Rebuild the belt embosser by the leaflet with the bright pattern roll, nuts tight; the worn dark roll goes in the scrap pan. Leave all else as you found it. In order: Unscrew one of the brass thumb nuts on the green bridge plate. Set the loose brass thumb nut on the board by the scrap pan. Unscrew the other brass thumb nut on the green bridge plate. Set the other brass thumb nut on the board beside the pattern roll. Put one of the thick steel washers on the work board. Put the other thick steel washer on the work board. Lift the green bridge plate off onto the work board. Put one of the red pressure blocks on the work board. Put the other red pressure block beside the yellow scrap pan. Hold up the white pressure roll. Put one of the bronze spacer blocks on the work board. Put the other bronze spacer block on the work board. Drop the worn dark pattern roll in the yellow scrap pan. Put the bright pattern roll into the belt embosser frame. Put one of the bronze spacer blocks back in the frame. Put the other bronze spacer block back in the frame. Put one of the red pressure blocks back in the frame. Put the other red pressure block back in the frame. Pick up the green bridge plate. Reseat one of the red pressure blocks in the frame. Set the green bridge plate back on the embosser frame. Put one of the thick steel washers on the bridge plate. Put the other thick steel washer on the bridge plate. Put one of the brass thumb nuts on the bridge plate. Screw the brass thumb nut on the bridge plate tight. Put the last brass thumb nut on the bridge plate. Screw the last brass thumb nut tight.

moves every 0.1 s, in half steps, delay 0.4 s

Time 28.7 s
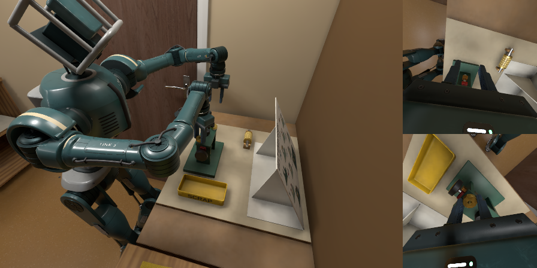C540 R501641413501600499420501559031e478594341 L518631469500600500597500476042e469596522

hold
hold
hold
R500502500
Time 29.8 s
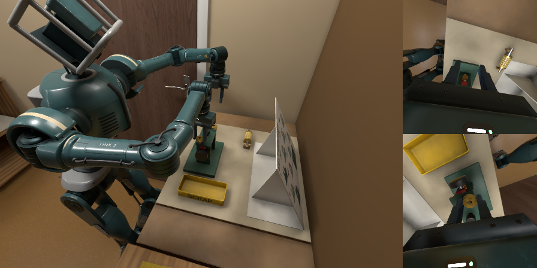C540 R501641413501600500414501552032e478594341 L518631469500600500597500476042e469596522

R500500500500622500500
R500500500500624500500
R500500500500624500500
R500500500500622500500
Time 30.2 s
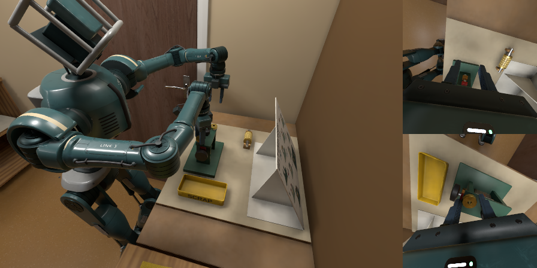C540 R501641413500600499485501599041e478595341 L518631469500600500597500476042e469596522

R500500500500620500500
R500500500500622500500
R500500500500622500500
R500500498500622500500
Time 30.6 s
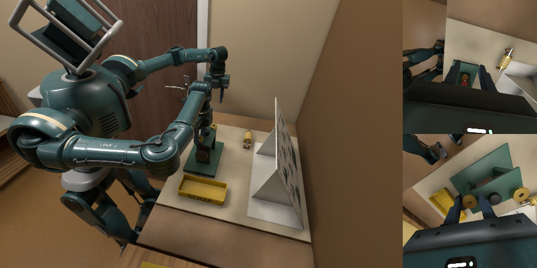C540 R501641413500600499568501573041e478595341 L518631469500600500597500476042e469596522

R500500498500622500500
R500500500500622500500
R500500502500622500500
R500500502500622500500
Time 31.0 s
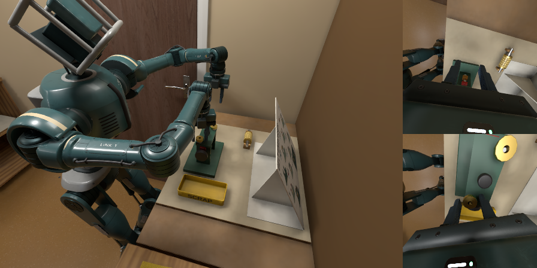C540 R501641413499600499600501493041e478595341 L518631469500600500597500476042e469596522

R500500500500622500500
R500500500500624500500
R500500500500622500500
R500500500500622500500
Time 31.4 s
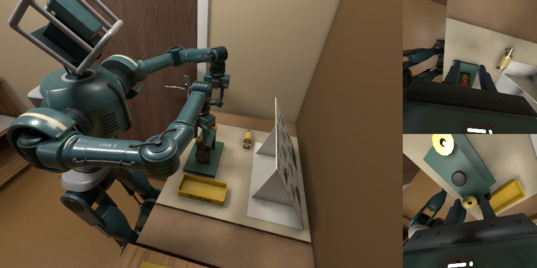C540 R501641413499600500558501418041e478595341 L518631469500600500597500476042e469596522

R500500500498622500500
R498500500498622502500
R498500500500606500484
R500500500500524500500
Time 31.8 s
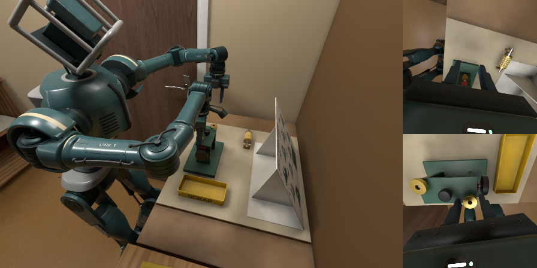C540 R501641413500600501472501404041e478594340 L518631469500600500597500476042e469596522

R500500500500434500500
R500500500500386500500
R500500500500378500500
R500500500500378500493
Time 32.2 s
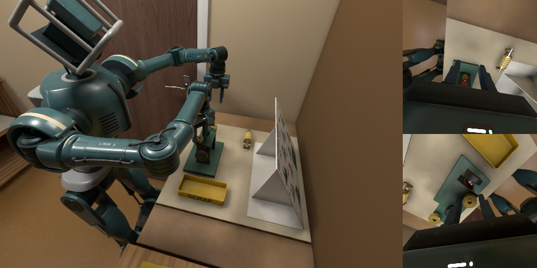C540 R501641413500600500422500437031e478593340 L518631469500600500597500476042e469596522

R500500500500376500504
R500500500500378500500
R500500500500380500500
R500500500500378500500
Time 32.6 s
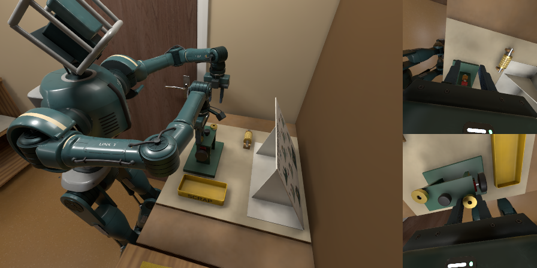C540 R501641413500600500496500400030e478594340 L518631469500600500597500476042e469596522

R500500500500376500500
R500500500500378500500
R500500500500378500500
R500500500500378500500
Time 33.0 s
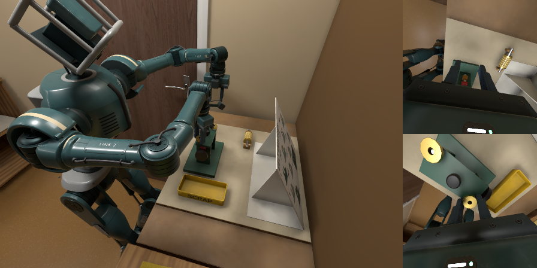C540 R501641412500600500575500434030e478594340 L518631469500600500597500476042e469596522

R500500500500378500500
R500500500500378500500
R500500500500378500500
R500500500500380500500
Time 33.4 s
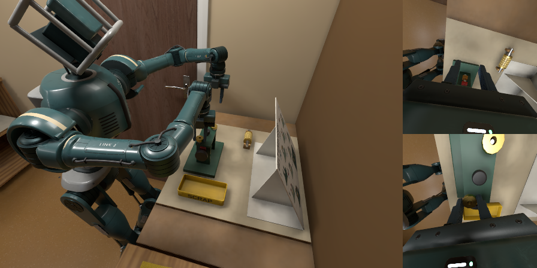C540 R501641412500600499598500517030e478594341 L518631469500600500597500476042e469596522

R500500500500378500500
R500500500500378500500
R500500500500378500500
R500500500500378500500
